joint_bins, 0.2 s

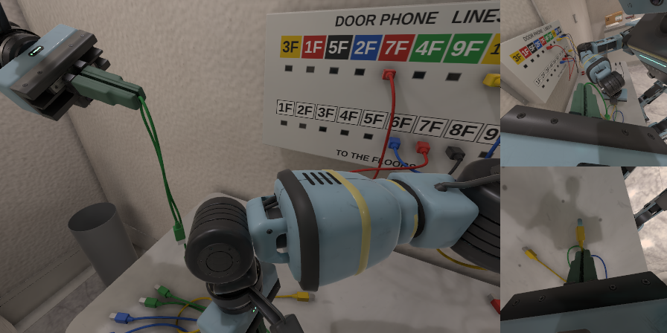R joints 130 7 -95 106 104 -96 42, 371 -4 818, -14 -22 -97, -84 55 0, 3. L joints 151 55 -95 89 -9 70 -97, 503 160 1150, -15 -95 -27, -82 27 -50, 3. Torso joints 283. Base. Head 2 31. Camera 241 3 1207, 86 3 -51, 3 -100 0

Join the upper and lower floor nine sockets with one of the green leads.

128 128 128 128 128 128 128 0 128 128 128 128 128 128 128 1 128 128 128 128 128 128
